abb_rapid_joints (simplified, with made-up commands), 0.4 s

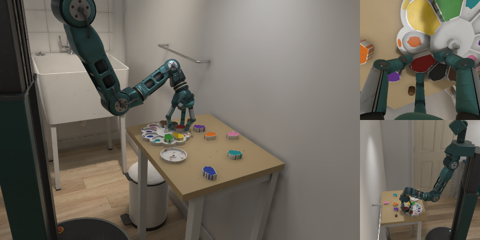R joints -22 16 103 -41 -103 -121, 471 77 833, 1 -1 -100, -59 80 -1, 44, tips 0 -26 154, 34 20 153, -23 13 153. Torso joints 648. Base. Camera 127 -958 1344, 28 87 -41, 96 -28 7
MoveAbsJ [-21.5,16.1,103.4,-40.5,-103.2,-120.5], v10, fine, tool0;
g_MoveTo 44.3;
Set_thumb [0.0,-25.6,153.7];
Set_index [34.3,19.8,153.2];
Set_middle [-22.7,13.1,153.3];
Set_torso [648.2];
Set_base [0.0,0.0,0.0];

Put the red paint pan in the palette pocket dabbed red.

MoveAbsJ [-21.3,16.7,105.5,-40.8,-104.5,-122.0], v40, fine, tool0;
g_MoveTo 49.3;
Set_thumb [0.0,-28.4,153.6];
Set_index [36.5,20.9,153.2];
Set_middle [-24.9,14.2,153.4];
